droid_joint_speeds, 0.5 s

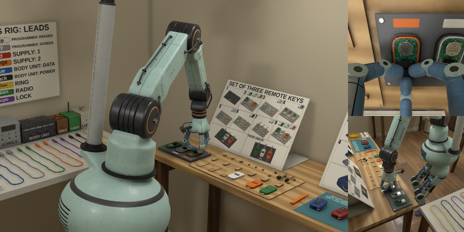R joints -43 49 88 -8 38 -30, 393 387 16, 0 0 -100, 20 98 0, 11, tips 0 -13 132, 12 6 133, -12 7 133. Torso joints 287. Base. Camera -509 -1327 770, 40 87 -30, 91 -41 2

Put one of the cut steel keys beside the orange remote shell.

[0.00, 0.00, 0.00, 0.00, 0.00, 0.00, 0.87, 0.000, -0.012, 0.003, 0.011, 0.006, 0.004, -0.009, 0.007, 0.004, 0.000, 0.000, 0.000, 0.000]
